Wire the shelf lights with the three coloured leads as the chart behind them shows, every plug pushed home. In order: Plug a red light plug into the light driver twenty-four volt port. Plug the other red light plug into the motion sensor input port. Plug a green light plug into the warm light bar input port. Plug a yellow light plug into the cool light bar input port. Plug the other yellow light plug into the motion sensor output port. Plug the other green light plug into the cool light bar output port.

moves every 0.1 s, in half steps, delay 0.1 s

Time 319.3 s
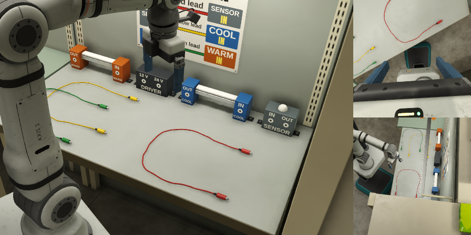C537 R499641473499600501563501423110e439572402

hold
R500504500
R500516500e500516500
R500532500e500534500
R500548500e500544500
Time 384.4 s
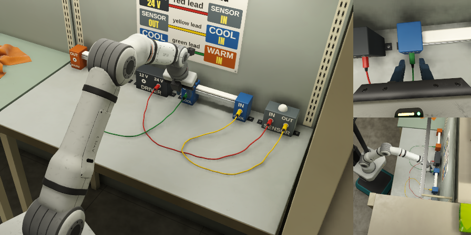C537 R518710561518591538590500456032e468620460

R461450422
R456458411
R457464413
R467474431
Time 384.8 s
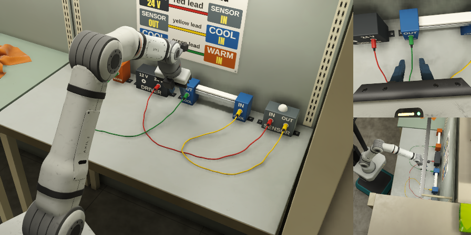C537 R509700545519591538590500456032e460608444

R479484456
R491494480
hold
hold
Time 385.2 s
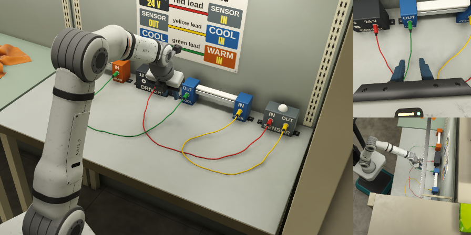C537 R506697536518591538590500456032e457605439

hold
hold
hold
hold
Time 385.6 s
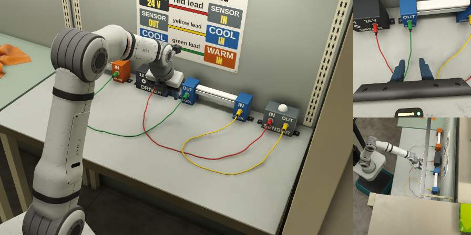C537 R506697536518591538590500456032e458605439

hold
hold
hold
hold
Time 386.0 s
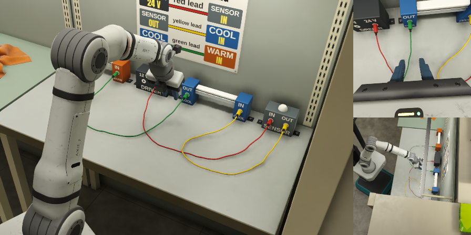C537 R506697536518591538590500456032e458605439

hold
hold
hold
hold
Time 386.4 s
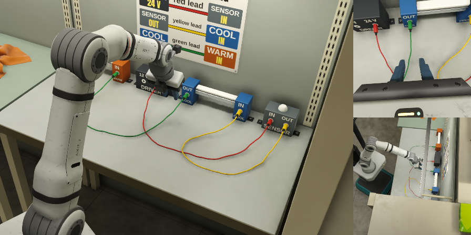C537 R506697536518591538590500456032e458605439

done
